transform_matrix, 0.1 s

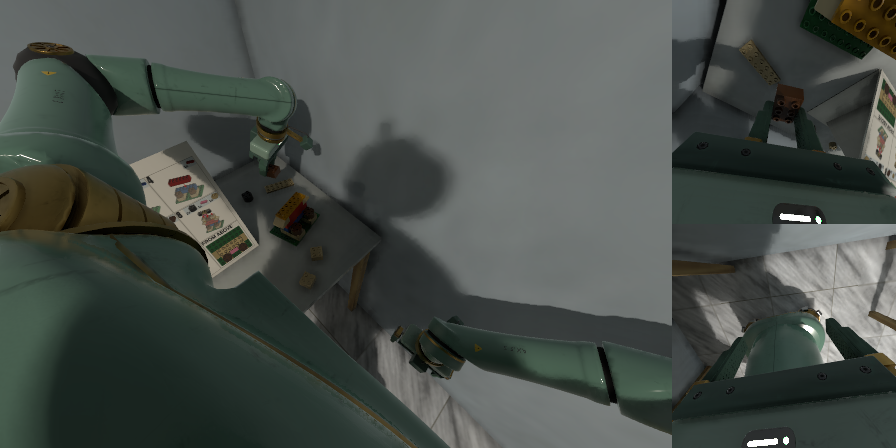R 322 -70 635, 0 0 -100, 0 -100 0, 110. L 395 512 896, -12 34 -93, -94 -35 -1, 30. Base. Head 40 54. Camera 141 47 1313, 44 37 -81, 64 -77 0
right matrix: 1.000 -0.001 -0.003 0.322 -0.001 -1.000 0.001 -0.070 -0.003 -0.001 -1.000 0.635; gripper: 0.110
left matrix: 0.331 -0.936 -0.120 0.395 -0.872 -0.352 0.341 0.512 -0.362 -0.009 -0.932 0.896; gripper: 0.030
base: 0.000 0.000 0.000
head: 0.699 0.951

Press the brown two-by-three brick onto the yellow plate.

right matrix: 1.000 0.000 -0.003 0.322 0.000 -1.000 0.001 -0.070 -0.003 -0.001 -1.000 0.635
left matrix: 0.267 -0.958 -0.102 0.383 -0.895 -0.286 0.343 0.461 -0.358 0.000 -0.934 0.898; gripper: 0.000
head: 0.698 0.951
